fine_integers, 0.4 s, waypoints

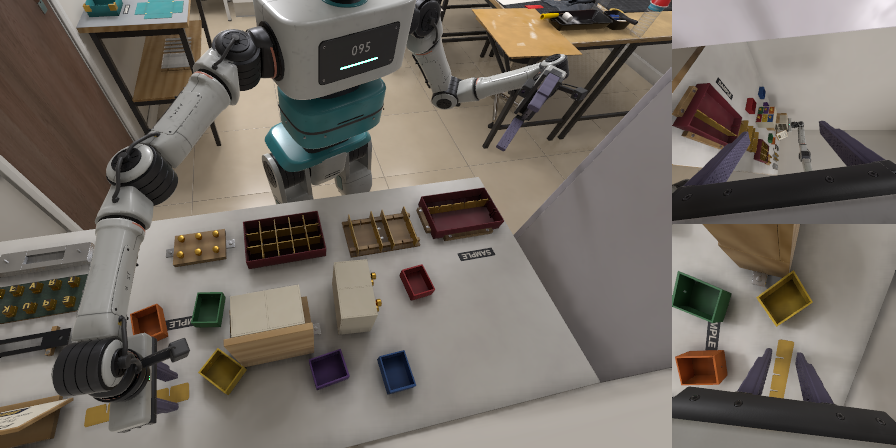R 494 -626 33, -1 0 -100, 97 -26 -1, 44. L 409 300 238, 38 -92 -12, 14 -7 99, 128. Base. Camera 712 -424 744, -46 32 -83, 52 85 5
49442,-62551,3255,-24891,-19080,54,4393,40871,30015,23801,16404,4143,2125,12800,0,0,0

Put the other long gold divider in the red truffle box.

49564,-62565,858,-24907,-19084,54,4450,40865,30006,23807,16405,4141,2124,12800,-7,0,0
